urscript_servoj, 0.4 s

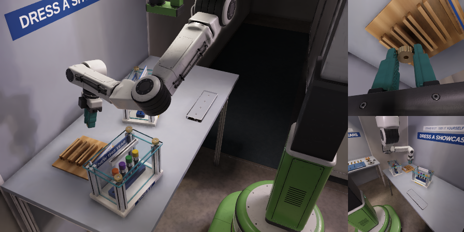R joints -84 62 98 98 -48 -83 -78, 731 246 141, 12 21 -97, -87 50 0, 25. Torso joints 568. Base. Camera 37 965 906, 32 -72 -61, -91 -42 1
servoj([-1.4687, 1.0878, 1.7116, 1.7053, -0.8386, -1.4573, -1.3543])
rq_move(187)
set_torso([0.568])
set_base([0.000, 0.000, 0.0000])

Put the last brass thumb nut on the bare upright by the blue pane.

servoj([-1.5806, 1.0737, 1.6151, 1.7123, -0.8382, -1.6401, -1.7271])
rq_move(255)
set_base([0.000, 0.000, 0.0001])
